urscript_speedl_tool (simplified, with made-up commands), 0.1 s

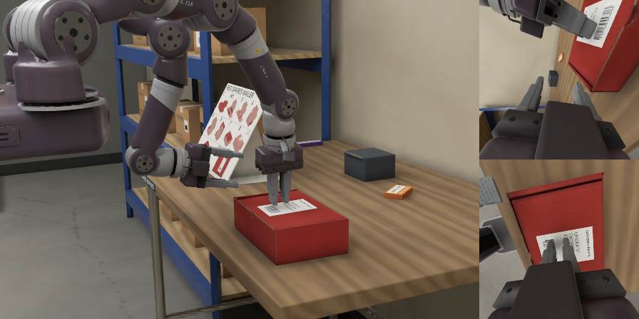R 76 396 1323, -1 98 18, 94 -5 33, 17. L -23 347 1399, 91 22 34, -21 98 -8, 60. Base. Camera 494, -1 23 97, 100 3 0

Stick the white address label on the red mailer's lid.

right: speedl(in_tool([-0.004, -0.024, 0.030, 0.00, 0.00, 0.00]), a=5)
right: rq_move(209)
left: speedl(in_tool([-0.010, -0.004, -0.002, 0.00, 0.00, 0.00]), a=5)
left: rq_move(92)
set_base([0.000, 0.000, 0.00])
